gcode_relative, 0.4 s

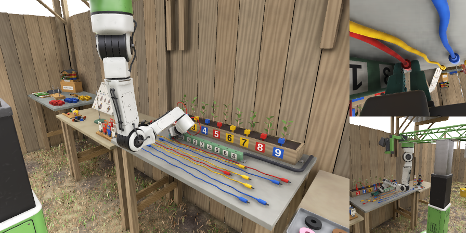R 765 158 21, 27 74 -61, -95 32 -4, 12. Base. Camera -93 -712 538, 68 67 -30, 70 -72 -2

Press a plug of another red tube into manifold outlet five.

G91 G1 X0.2 Y-4.5 Z64.3 A-0.7 B-1.0 C0.7 S0.5
